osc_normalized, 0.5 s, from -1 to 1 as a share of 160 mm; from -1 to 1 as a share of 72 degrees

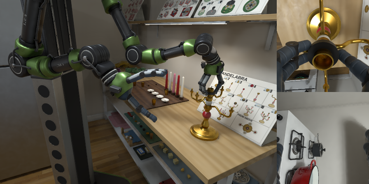R 437 -286 342, 97 -18 -14, 14 -2 99, 126, tips 0 -75 146, 12 74 147, -12 74 147. L 642 101 236, -1 -1 -100, 88 48 -1, 41, tips 0 31 145, 12 -26 146, -12 -27 146. Base. Camera 504 -754 535, -23 90 -36, 97 25 0

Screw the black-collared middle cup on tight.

[-0.001, 0.002, 0.001, 0.000, 0.000, 0.000, -1.00, 0.000, 0.000, 0.000, 0.000, 0.000, 0.000, 0.000, 0.000, 0.000, -0.003, 0.006, -0.002, -0.002, -0.004, -0.021, 0.14, 0.000, 0.080, 0.008, 0.000, -0.074, 0.001, 0.000, -0.067, 0.000, 0.000, 0.000, 0.000]
